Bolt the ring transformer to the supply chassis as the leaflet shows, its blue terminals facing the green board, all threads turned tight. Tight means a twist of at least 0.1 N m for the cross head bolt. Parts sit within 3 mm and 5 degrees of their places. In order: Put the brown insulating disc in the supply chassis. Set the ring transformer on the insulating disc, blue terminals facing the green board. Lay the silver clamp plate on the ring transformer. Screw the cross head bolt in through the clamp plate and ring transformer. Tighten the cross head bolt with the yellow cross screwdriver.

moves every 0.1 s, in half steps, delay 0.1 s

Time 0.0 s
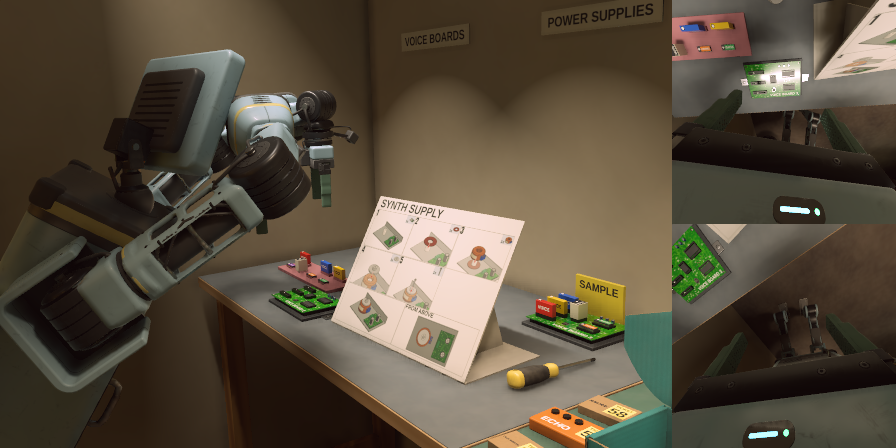C511 R461566577500600501521500402110e475533505 L489566641500600500521501402110e424535674

hold
R500494500e506506505 L500494500e506508503
R497480500e512512513 L499480499e517518508
R497466500e514506518 L499464499e522514506
R499452501501500499500e510494519 L499450501501500499500e521500500
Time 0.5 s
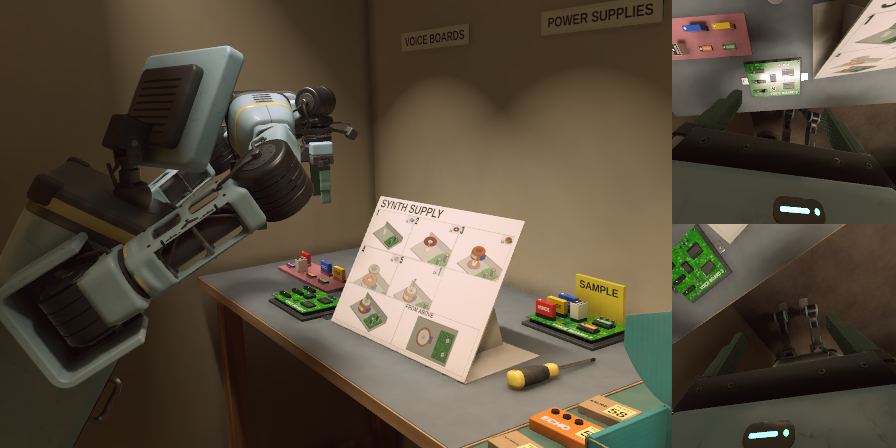C511 R460562577500600501521501402110e476534506 L489563641500600500521500402110e426537674

R500442500e502484518 L500442500e515482495
R499446499e499478516 L499444499e505464491
R500454500499500499500e498476511 L499454499e498458493
R500460500e498476509 L500460500e497460495
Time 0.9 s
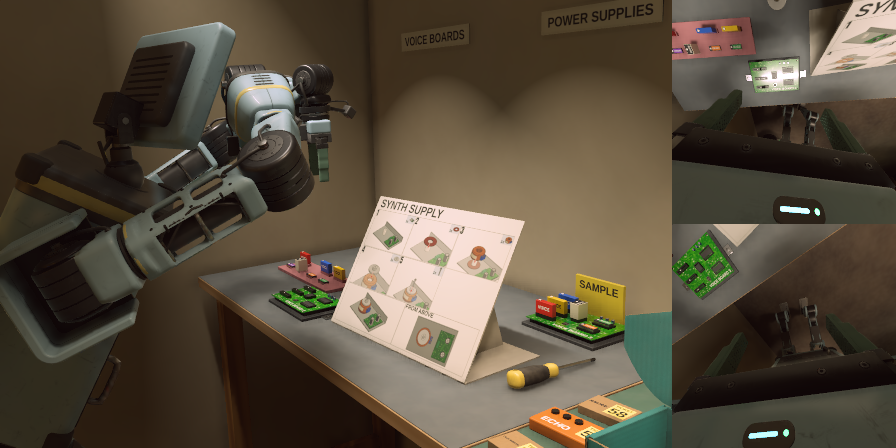C511 R460551577501600501521501402110e477531510 L489551641501600501521501402110e429533674

R500462500e497474506 L501464501e497460495
R503470500e497474500 L503472500e497464497
R504484501500500503500e498480496 L503488500499500501500e497476500
R503500500 L503500500
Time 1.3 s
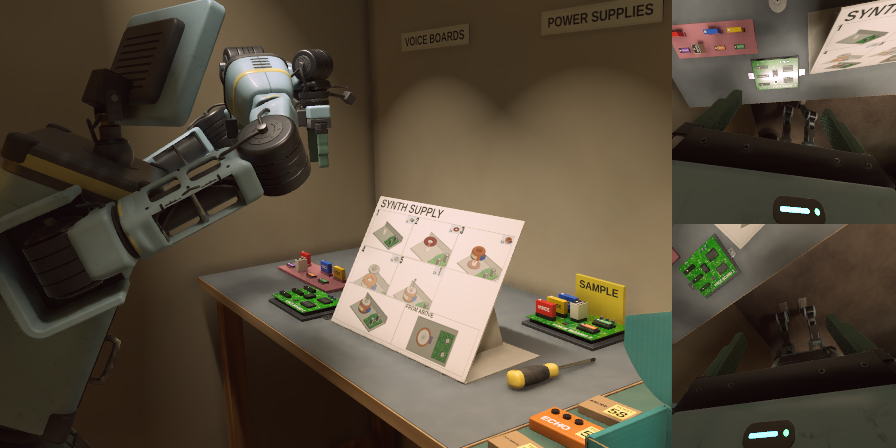C511 R460543577501600501521500402110e476525511 L489544641501600501521501402110e428525673

L501506501
hold
hold
hold
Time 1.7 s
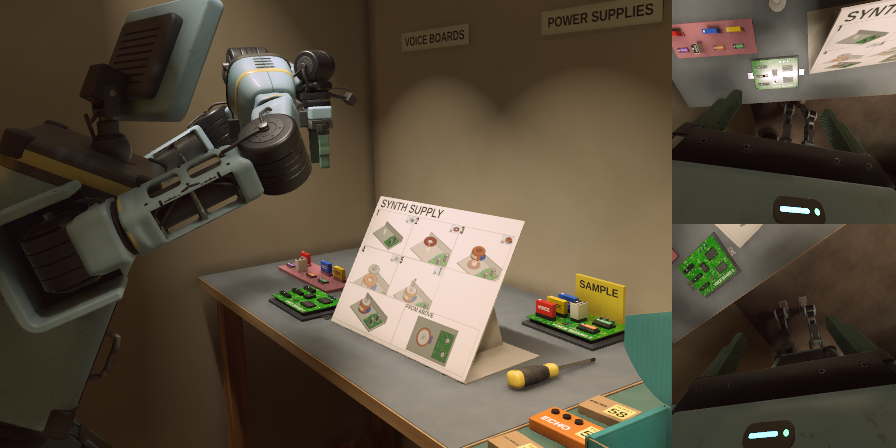C511 R461544577500600501521501402110e477525511 L489545641500600500521501402110e428524673

B503499498
B511498491
B523496482
B536493473
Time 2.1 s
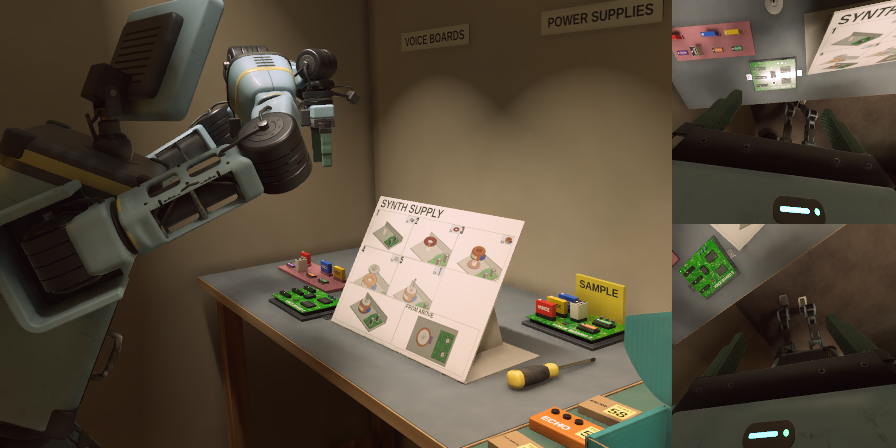C511 R463543576501600501519501402110e478525510 L493544639500600500520500402110e431524672

R510502501 B547490465
B555489459
B560488455
B562487453
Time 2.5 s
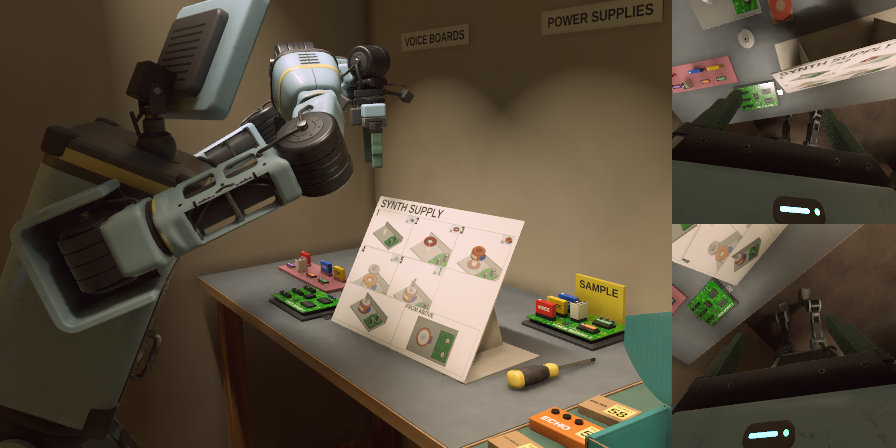C511 R487544566500600501508501400110e492525499 L524545625500600500509500400110e462524666

B563486452
B560486454
B555488457
B548490463
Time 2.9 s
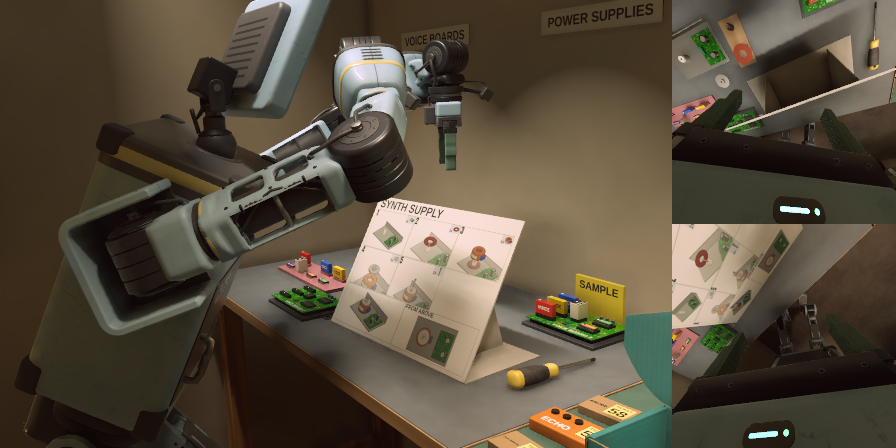C511 R516544548500600501494501400110e511525482 L561545602500600501495501400110e505524651

B539492470
B527495479
B515497488
hold
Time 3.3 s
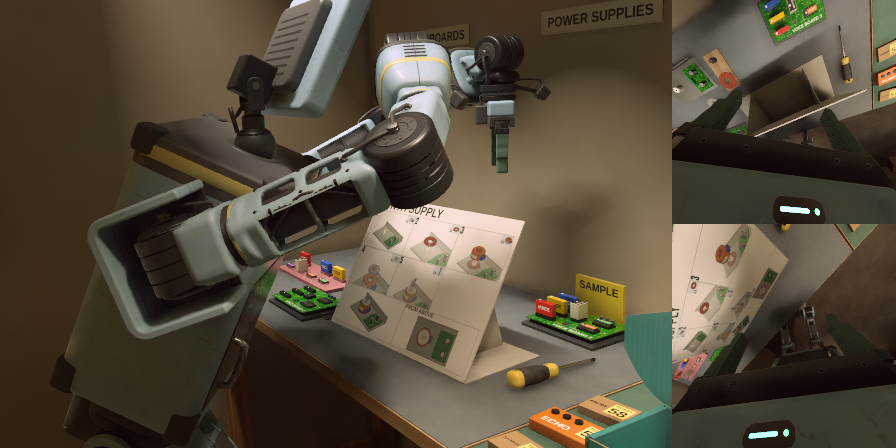C511 R531544536500600501486501401110e522525469 L580545586500600501486501401110e531524638

hold
hold
hold
hold
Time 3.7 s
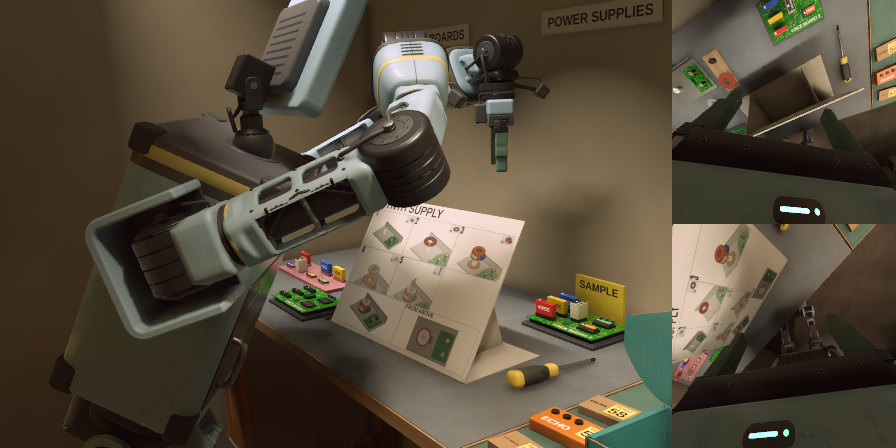C511 R530543537500600501486501401110e522524468 L579544587500600500486500401110e533524637

hold
hold
hold
R496504477500504500500e494492472 L495516513500486500500e488498519
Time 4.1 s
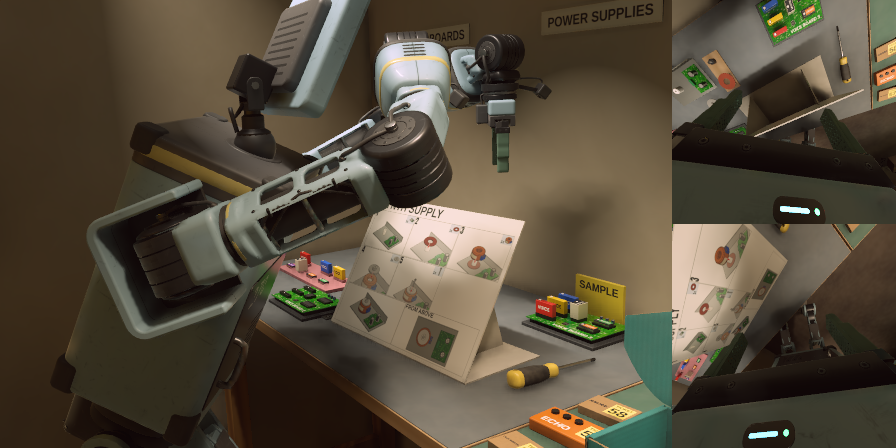C511 R530544537500600501486501401110e523524468 L579544586500600500486500401110e533524637

R494508450500508500500e483482440 L491534529500472500476e476496540
R491510419500514500500e466472407 L483550547500454500500e466502560
R487512398500518500500e446464386 L476564559500442500500e461516571
R484514384500520500500e426460376 L473574567500434500500e460532574
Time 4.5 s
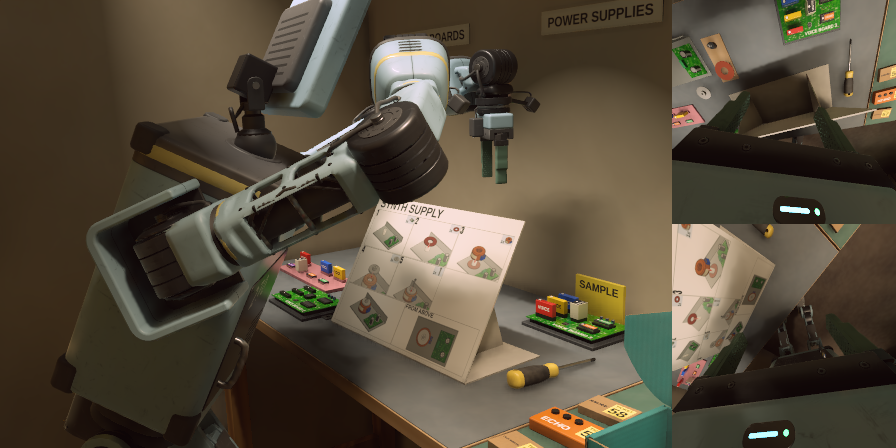C511 R529546524501600500478501402110e519521457 L577553594500600501512501401086e529523644

R483516379499522502500e418470381 L473578567499432502500e459540570
R483516379499522502500e427500391 L475578570499432502500e456542567
R483516379499522502500e434526401 L475578570500432500500e455542564
R483516379500522500500e434536407 L475578570500430500500e449544557
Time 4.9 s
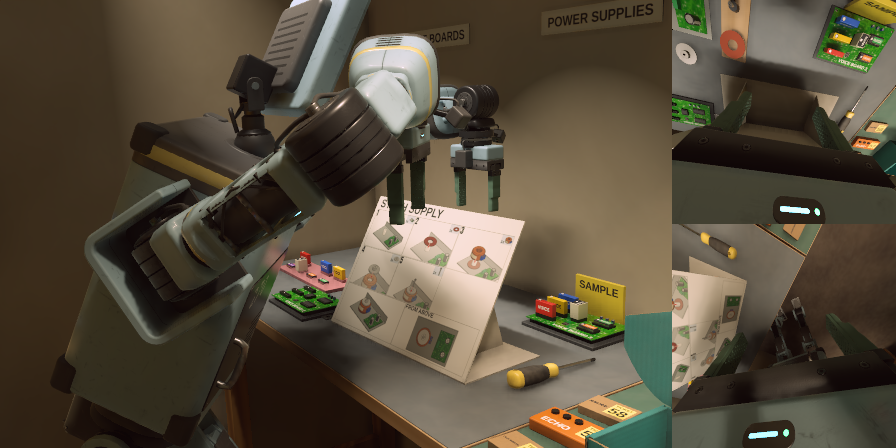C511 R525549498500600501463501407110e503516431 L571570609500600500558500419086e520531660

R483516379498520499500e428540416 L473578569499430502500e451540554
R483514379497520501500e426540426 L473578569500432500500
R483514379499522502500e423544433 L475582570500432500500
R485516380500522500500e417544439 L475588568500432500500
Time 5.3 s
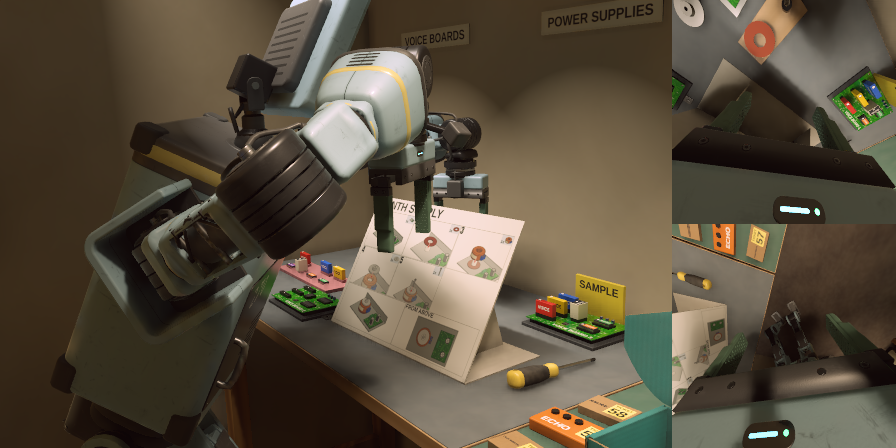C511 R522553472500600500449500414110e487525412 L565587624500600500591500458086e508540671

R485516380498520499500 L475592568500432500500
R485516386497520501500 L476594566500436500500
R487514398497518501500 L478586560500442500500
R490510421497514501500e448524479 L484568545500456500500
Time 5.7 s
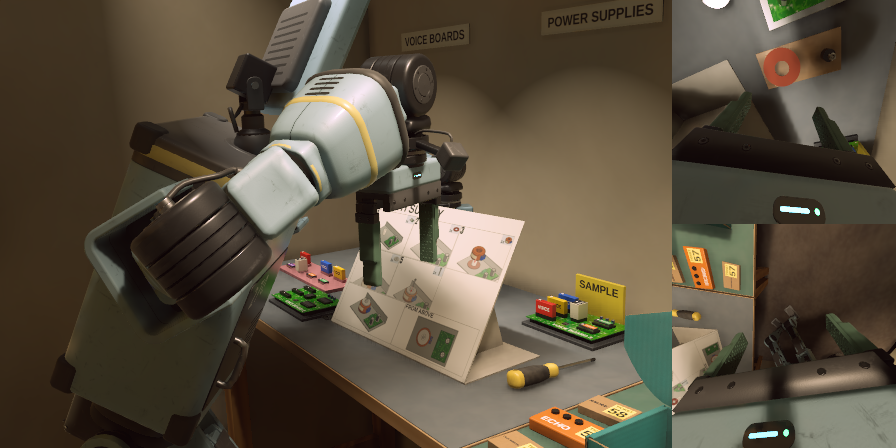C511 R518556447500600500436500423110e470535400 L560607638500600500600500506086e497549679

R495506448500510500500e463508490 L489546528500472500500
R499502476e482498497 L495522513500486500500
hold
hold
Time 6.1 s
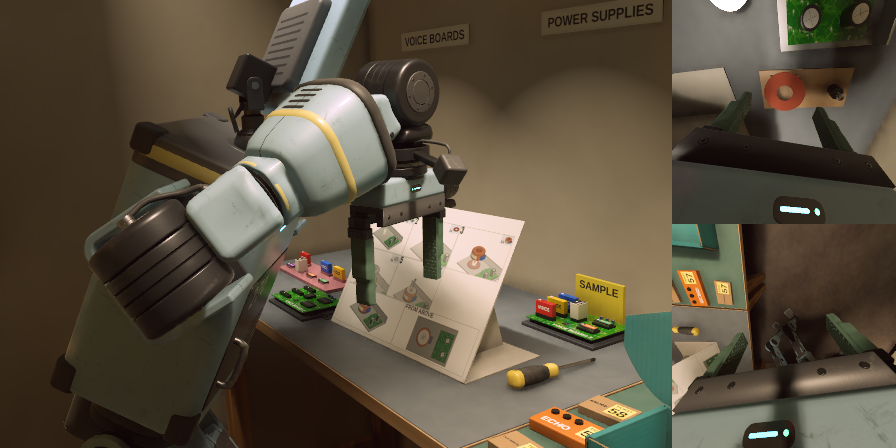C511 R517557437500600501432500427110e461538397 L558615643500600500597500525086e491553681

hold
L501522503
L500546504
R500500500 L499554502
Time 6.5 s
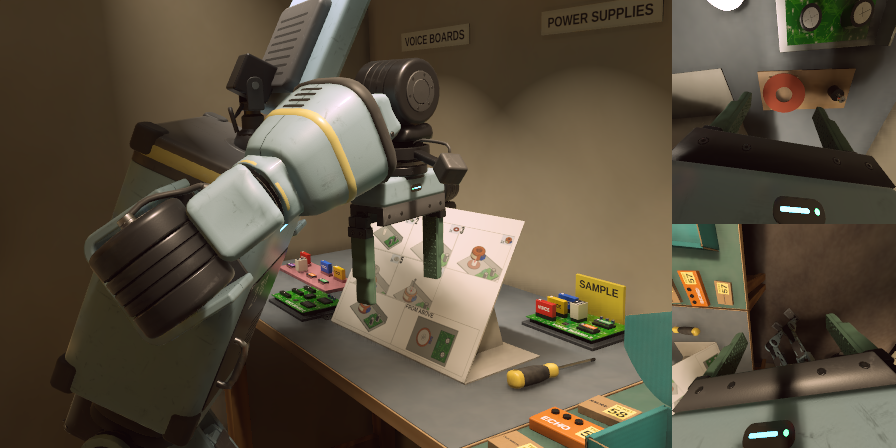C511 R517557437500600500432500427110e461538398 L558618643500600500597500525086e491553681

L500544500
L500528500
hold
hold
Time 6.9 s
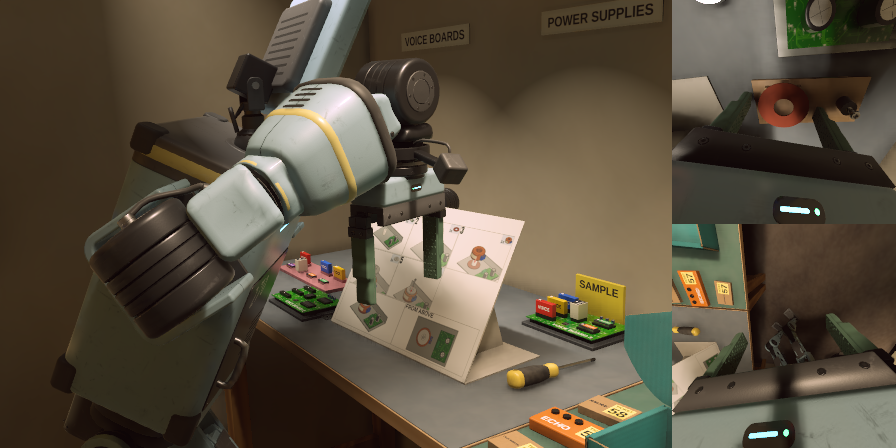C511 R517557437500600500432500427110e461538397 L558626644500600500597500524086e492554681

L500500500500500500475
hold
hold
hold
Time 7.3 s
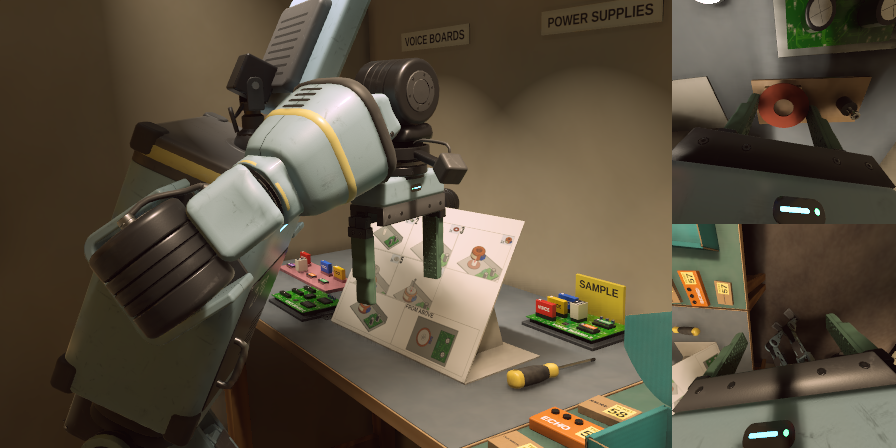C511 R517557437500600500432500427110e461538398 L558626644500600500597500524065e493555681

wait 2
L500476500500500500494
L499452504500498500500
L490432520500488500500
L479428543500476500500
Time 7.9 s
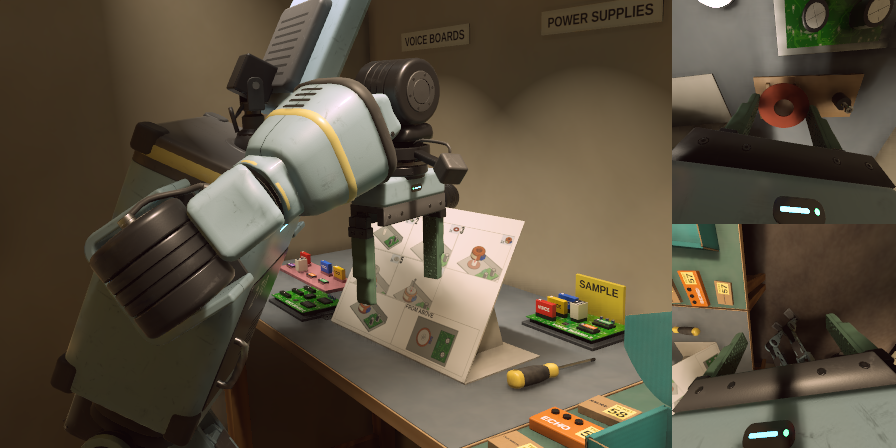C511 R517557437500600500432500427110e461538398 L558621644500600500597500525065e491554681

L463442576500460500500
L454466600502448501500
L447486612501442503500
L445496616499440502500e420524507
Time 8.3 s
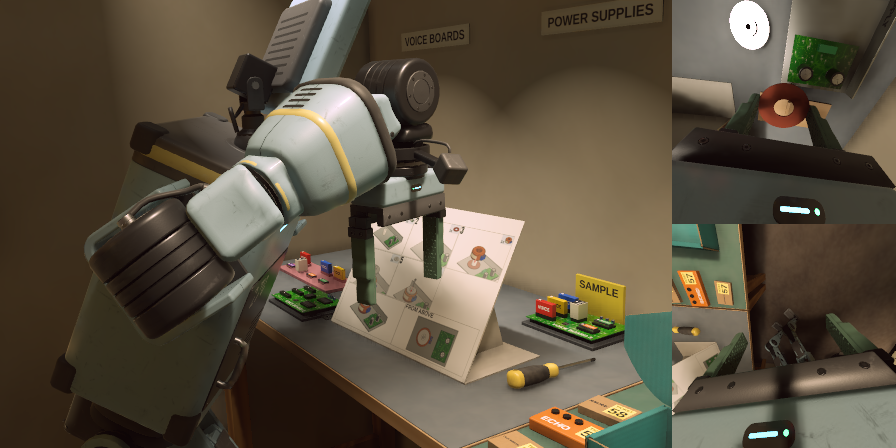C511 R517557437500600500432500427110e461538397 L551609659501600500586499550065e478556685

L446504614500440500500e428526504
L448508610502440501500e435522500
L449518607502444501500e445518498
L455528596500448500500e458516496
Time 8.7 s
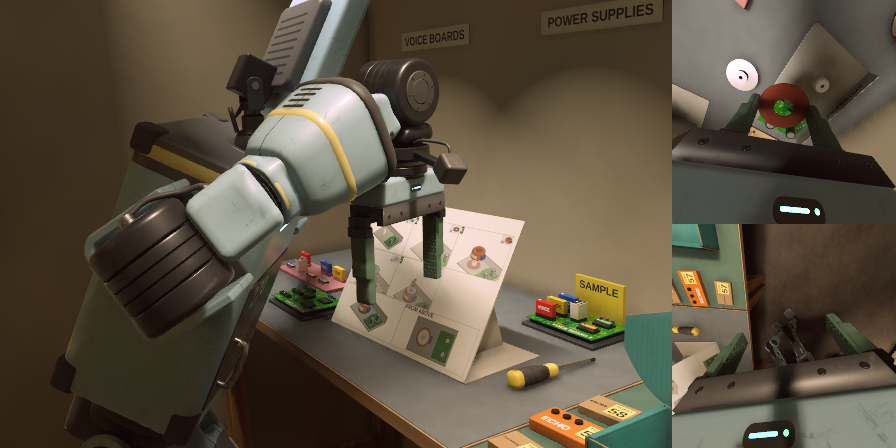C511 R517557437500600500432500427110e461538398 L539609683500600500556500583065e462561686

L465528572500462500500
L480520546502476501500
L489512522502488501500
hold
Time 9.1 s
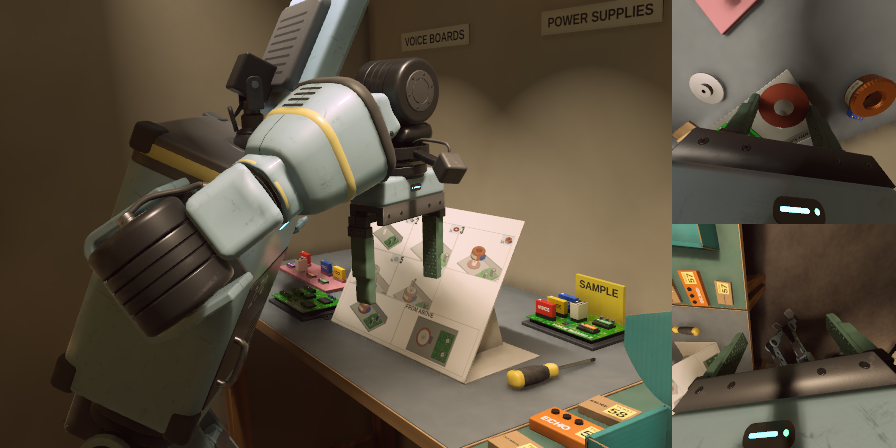C511 R517557437500600500432500427110e461538398 L531615699500600500529500596065e455563685

hold
hold
L517500494
L535500488
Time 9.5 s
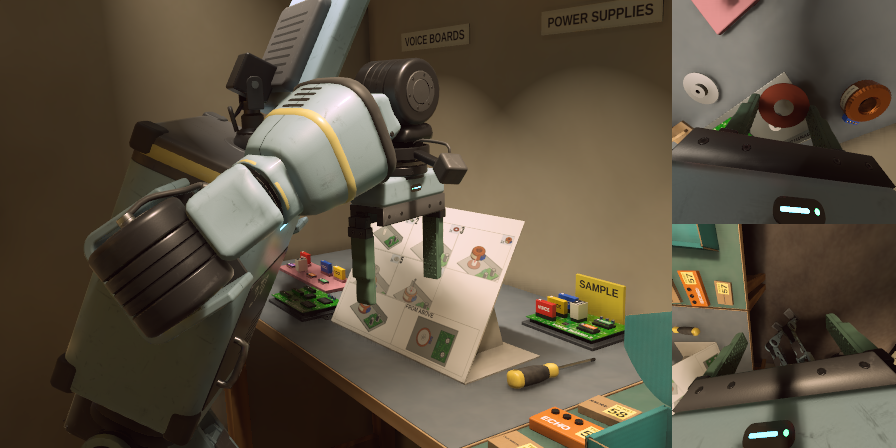C511 R517557437500600500432500427110e461538397 L531615700500600500527500596065e455563685

L547504484
L550508483
L543516485501500498500
L530520488
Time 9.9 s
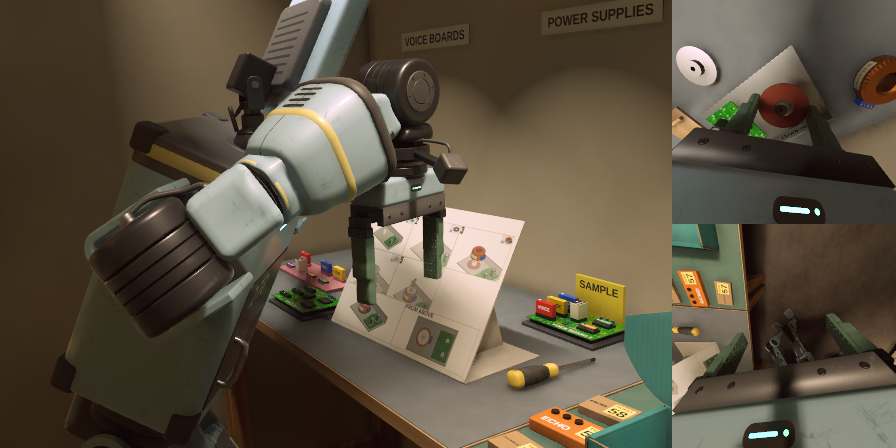C511 R517557437500600500432500427110e461538397 L541617697500600500527500596065e464560686

L516520493
L504520500
L500518500
L500518500
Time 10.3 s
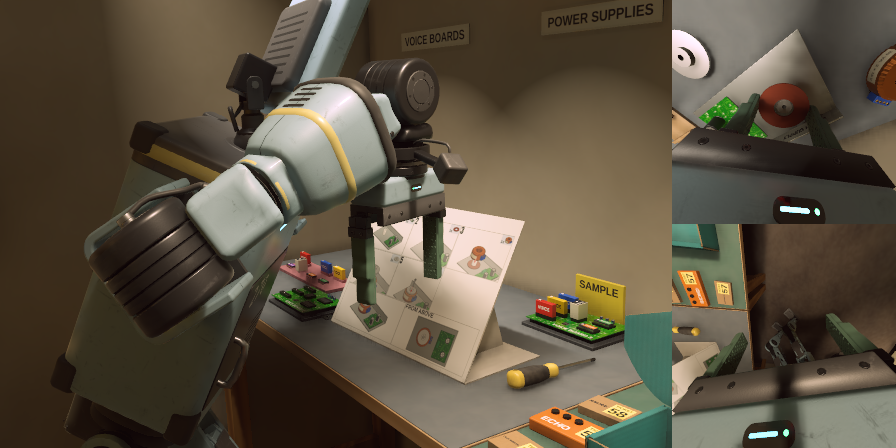C511 R517557437500600500432500427110e461538397 L543621696500600500527500596065e467559686

L500524500e503508499
L500530500
L500524500
L500514500
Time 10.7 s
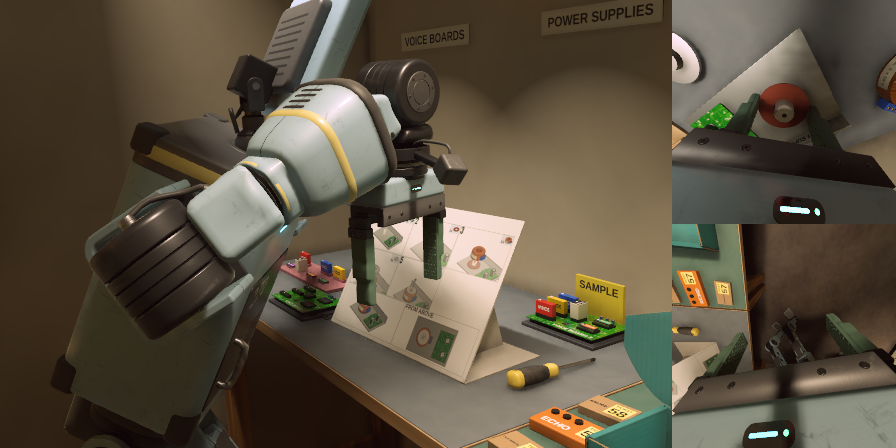C511 R517557437500600500432500427110e461538398 L543626695500600500527500596065e468560686

hold
L500502500
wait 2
L500500500500500500512
hold
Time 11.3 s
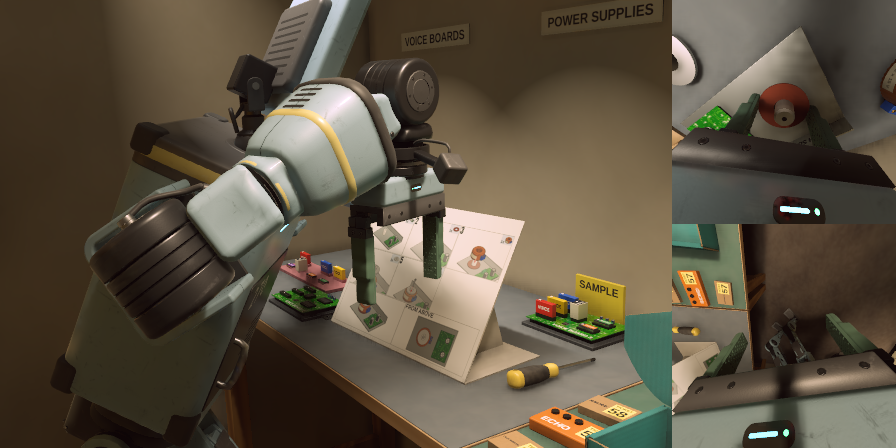C511 R517557437500600500432500427110e461538398 L543628695500600500527500596065e468560686

hold
hold
L500488500
L500468500
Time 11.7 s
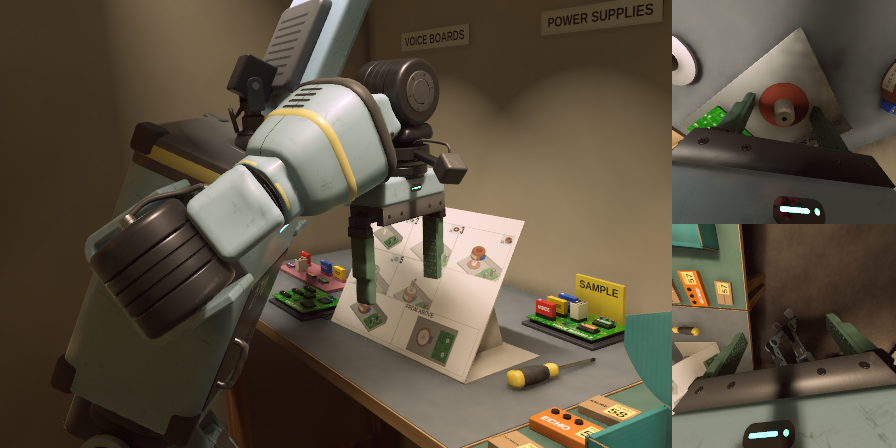C511 R517557437500600500432500427110e461538398 L543627695500600500527500596077e468560686

L499450502
L500436506500502500500
L495436530500512500515
L489444567500528500500
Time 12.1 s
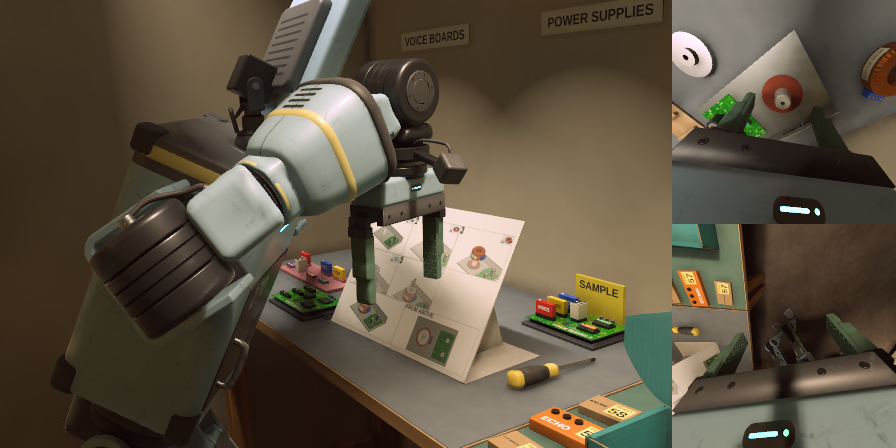C511 R517557437500600500432500427110e461538398 L543616697501600500529499596077e467559686

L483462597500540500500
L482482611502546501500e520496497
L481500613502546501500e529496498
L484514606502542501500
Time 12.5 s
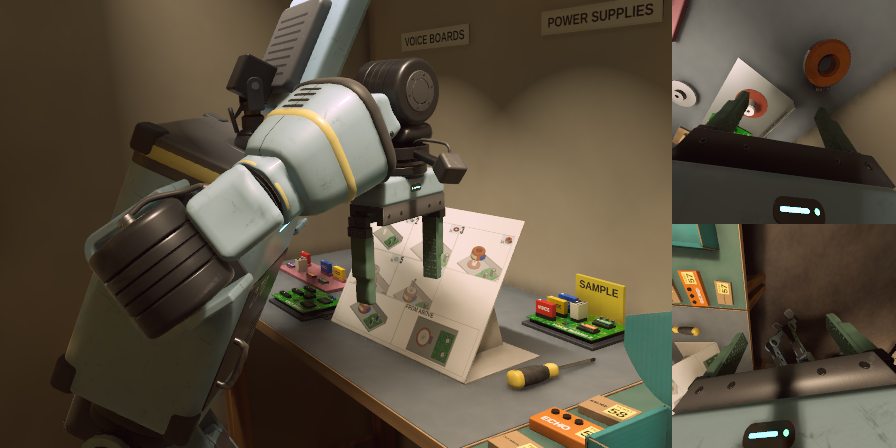C511 R517557437500600500432500427110e461538398 L540609717500600500556500583092e469558686

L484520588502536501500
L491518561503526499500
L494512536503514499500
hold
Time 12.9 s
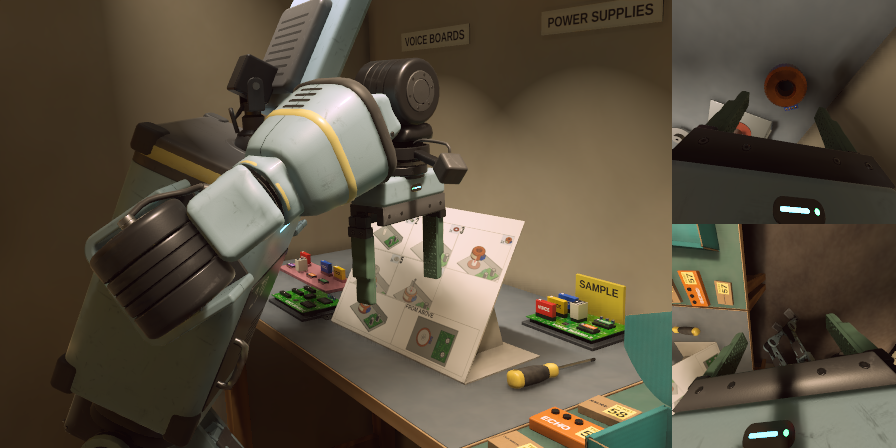C511 R517557437500600500432500427110e461538398 L537613734500600499573500568092e477556685

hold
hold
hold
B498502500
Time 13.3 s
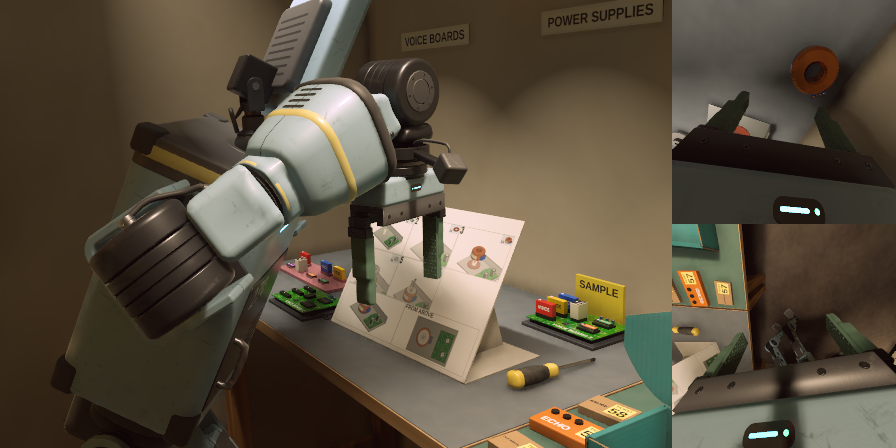C511 R517557437500600500432500427110e461538398 L536613735500600500574500567092e478556685

B495509500
L499502502 B490518500
B487524500
B486526500
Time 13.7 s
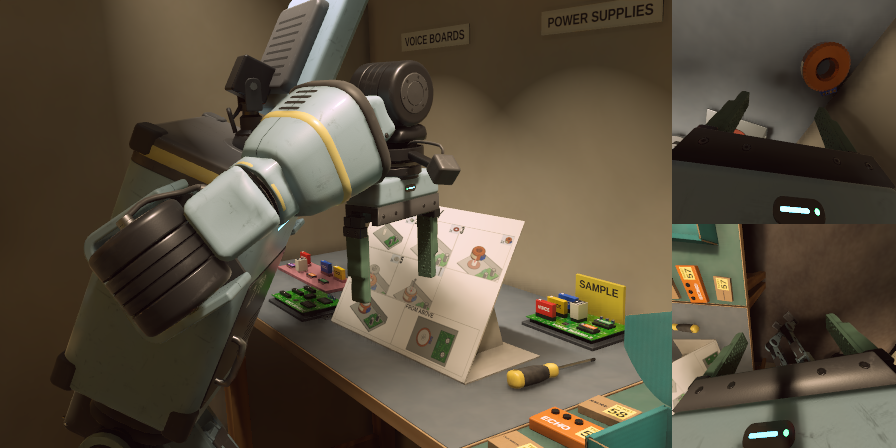C511 R515558442500600501432500427110e460538401 L535613739500600501574499567092e476556689

B488522500
B492514500
hold
hold
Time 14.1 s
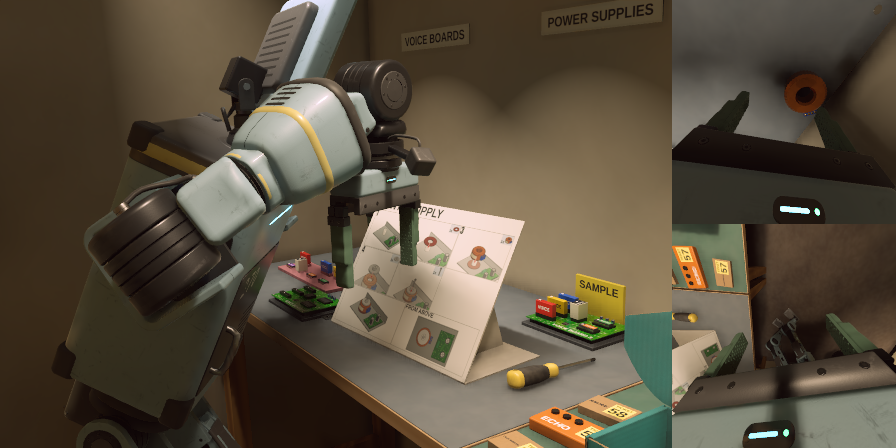C511 R511557452500600500432500427110e456538411 L531613749501600500574500568092e472556699

hold
hold
hold
hold
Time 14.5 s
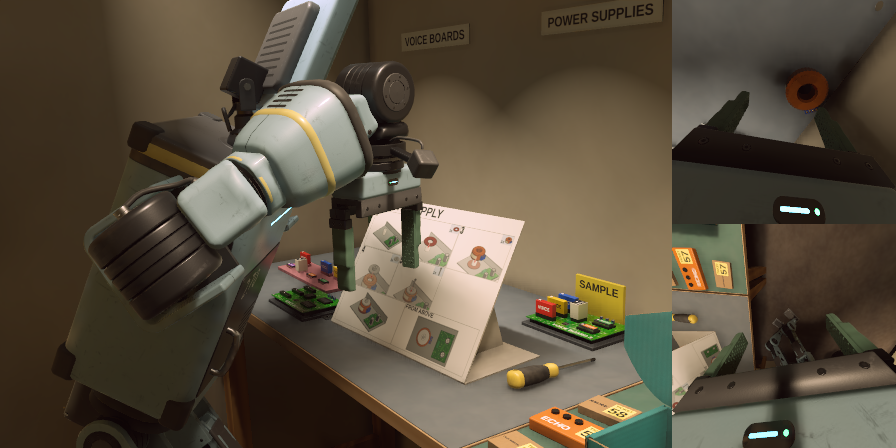C511 R512557451500600500432500427110e456538411 L531613748500600500574500567092e472556698

hold
L492486493500490500500
L482474486498476499500
L469476479497458497500
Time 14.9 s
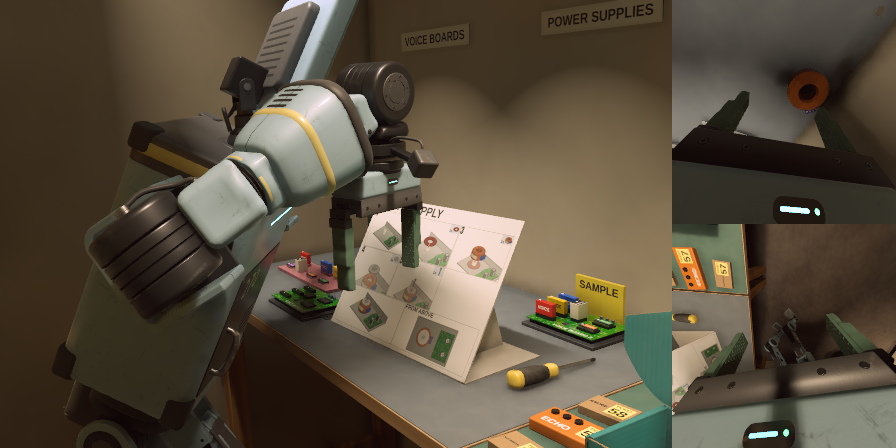C511 R512557451500600500432500427110e456538411 L530611747500600500570500571092e471556699

L465484473497444497500
L465490473498434499500
L469496475498432499500e452514500
L472498478498432499500e460516499
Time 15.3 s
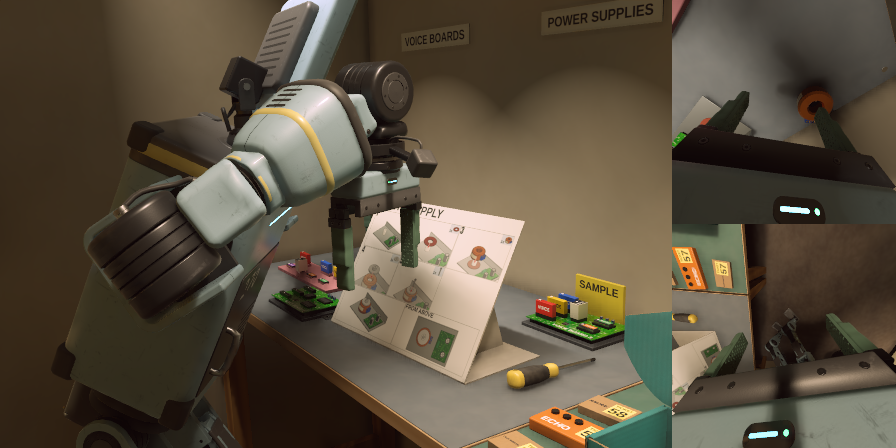C511 R512557451500600500432500427110e456538411 L523608742502600500534499594092e459559700

L475498481498432499500e463516496
L479498483498432499500e473514498
L478502485497432501500
L482502486499432502500
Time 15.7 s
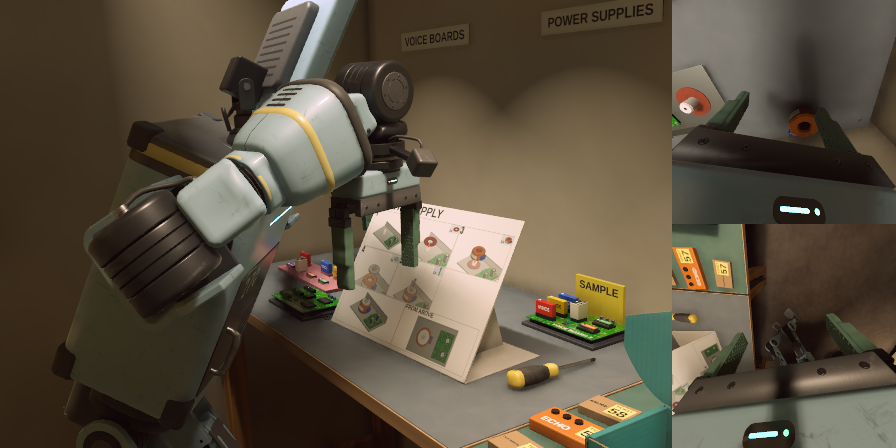C511 R512557451500600500432500427110e456538411 L518607738503600501484500599092e451562699

L485500490499432502500
L487500490497432501500e488508497
L488500491497432501500e492506499
L490500494497432503500e496506499
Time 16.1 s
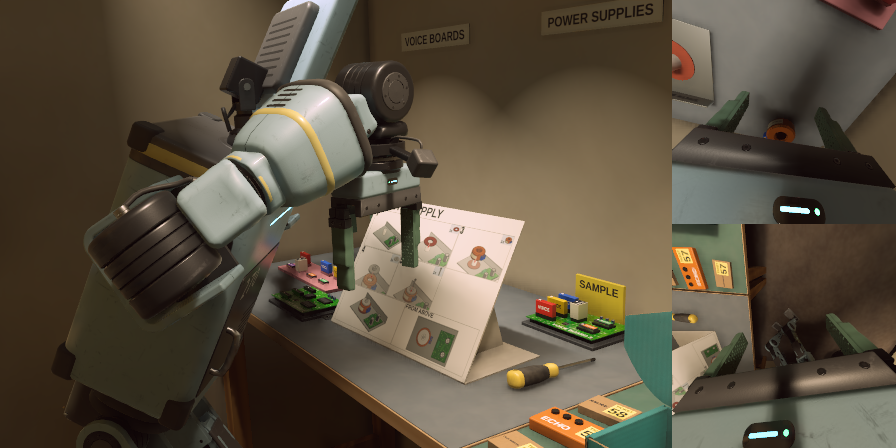C511 R512557451500600500432500427110e456538411 L515608736502600501438500578092e447563699

L491500494497432503500
L495500496497432503500
L496502499495432502500
L500500500496432500500e506508500
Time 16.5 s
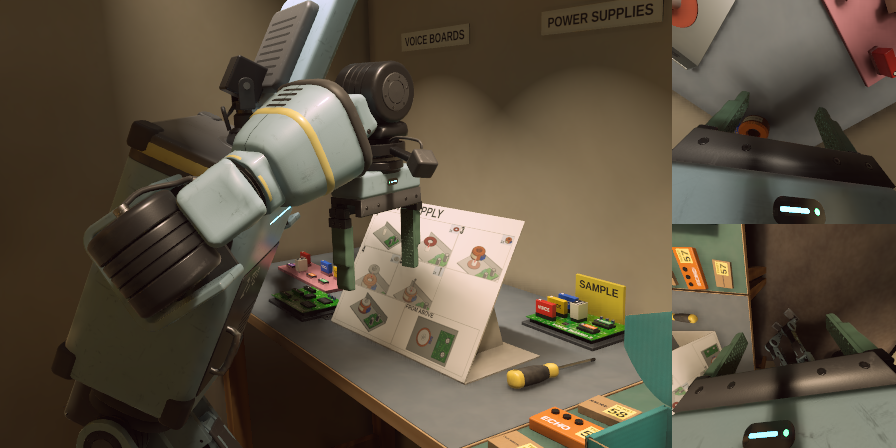C511 R512557451500600500432500427110e456538411 L513608735499600499408500538092e446564698

L501500503496432500500
L505500504496432500500
L507498505496432500500
L510498508494432500500e513502501
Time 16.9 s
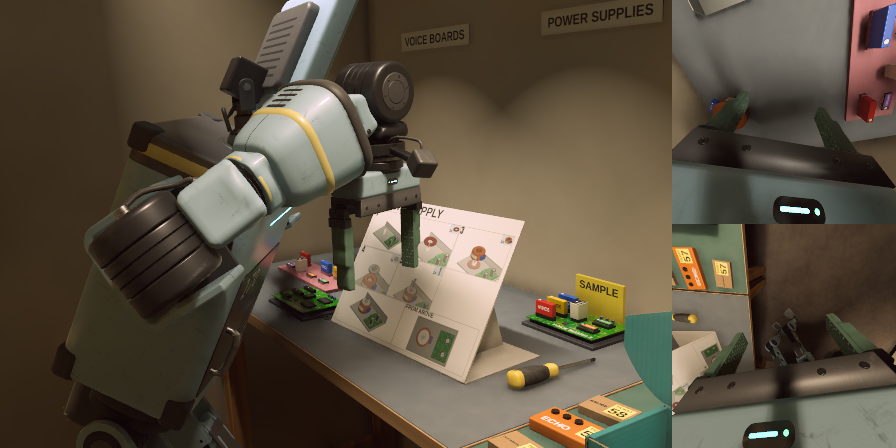C511 R512557451500600500432500427110e456538411 L513608735500600496401500488092e448564699

L513500511494432498500e516506502
L518500514494432498500
L519500516495432496500
L522498520495432496500
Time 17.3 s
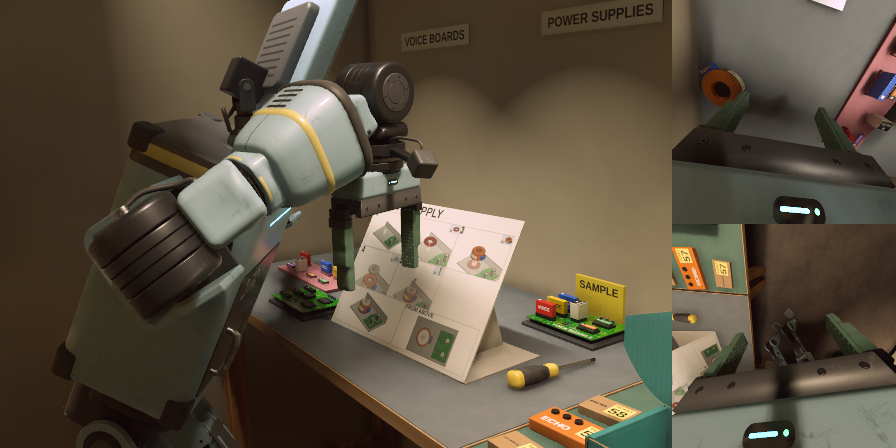C511 R512557451500600500432500427110e456538411 L517607738505600493419500441092e451564699

L525498523494434493500e521500502
L530500527494434493500e525498501
L537500532497432492500e527492502
L542502536498432493500e534492501
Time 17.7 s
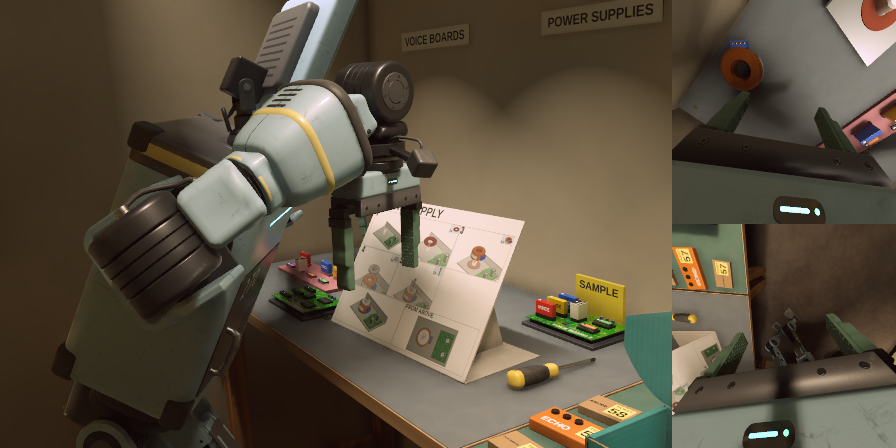C511 R512557451500600500432500427110e456538411 L523607743513599494458500409092e455563699

L546504542499434491500
L550510548499436491500
L546520546499442491500
L535524536500456494500
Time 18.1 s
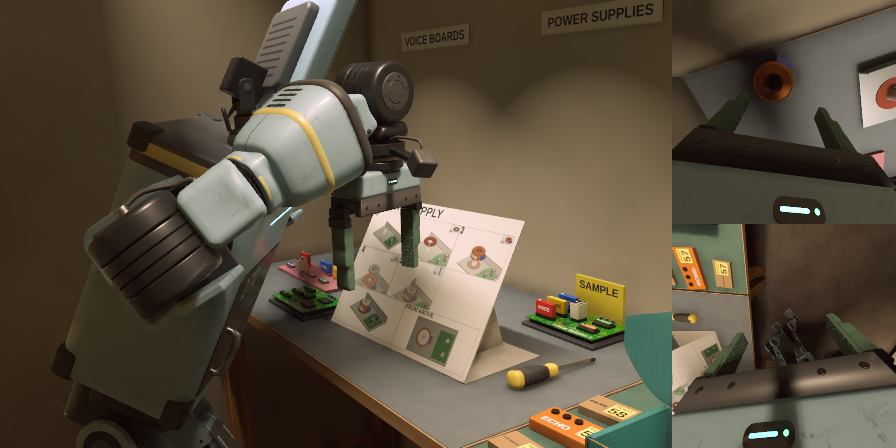C511 R512557451500600500432500427110e456538411 L533609752520598501506500400092e464560699

L522526521501472496500
L509518510501486498500
hold
hold
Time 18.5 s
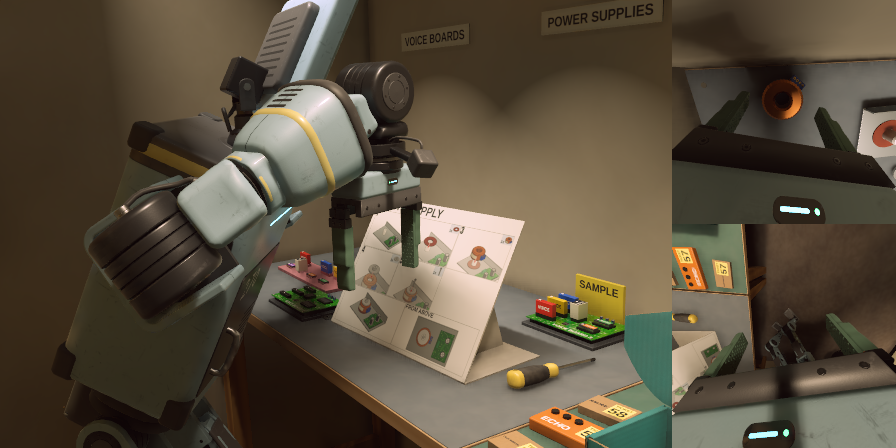C511 R512557451500600500432500427110e456538411 L537613756522597505524500403092e471558699

hold
L500520500
L501538498502498501500
L500546500
L500544500
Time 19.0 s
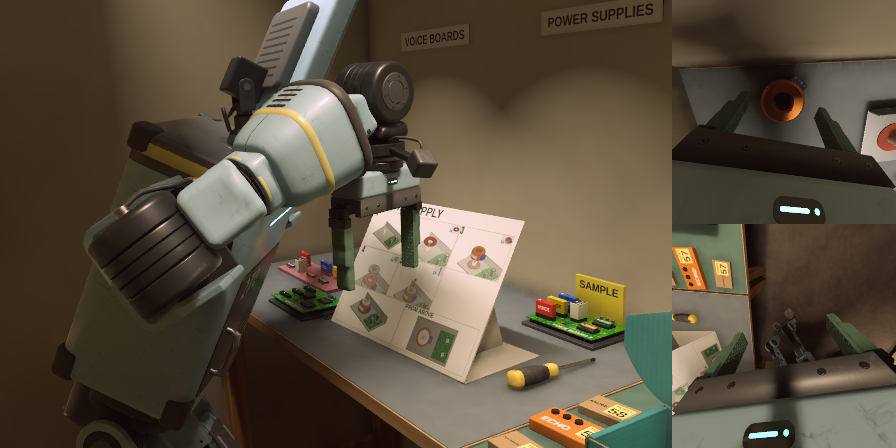C511 R512557451500600500432500427110e456538411 L537617756522597506525500403092e471558699

L500540500
L498534499
L500522500
L500510500
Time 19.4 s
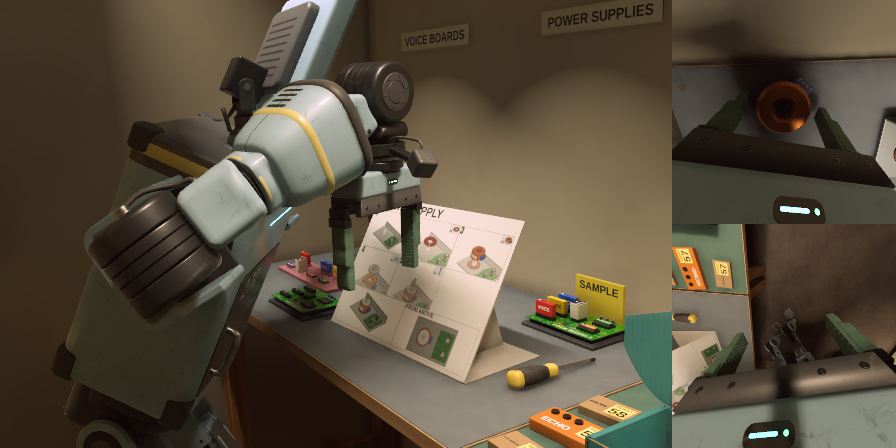C511 R512557451500600500432500427110e456538411 L537626756521597506525501403092e472558698

hold
hold
L500500500500500500464
hold
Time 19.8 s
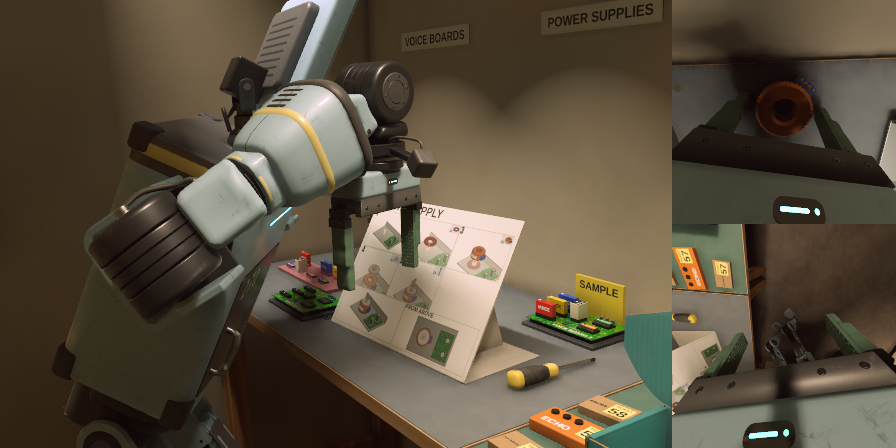C511 R512557451500600500432500427110e456538411 L537628756522597506525501403092e473558698

hold
hold
hold
hold
L500478500
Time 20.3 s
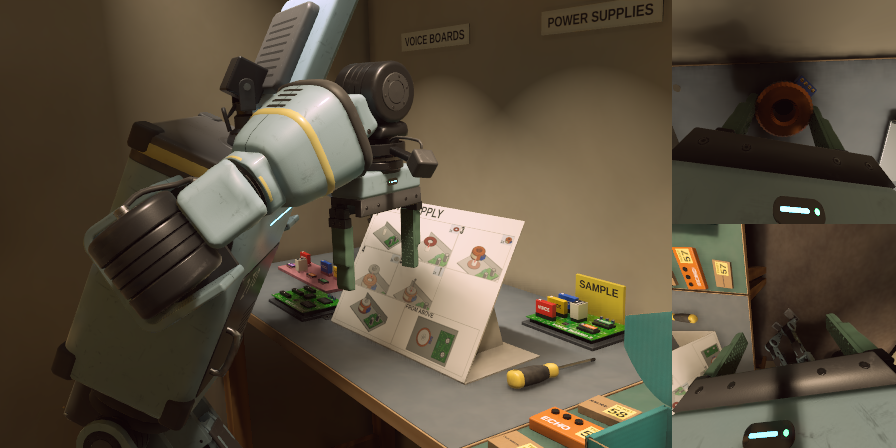C511 R512557451500600500432500427110e456538411 L537628756522597506525501403069e473558698

L501454498
L504432491499502497500
L506422479499506497500
L512426447500518500500
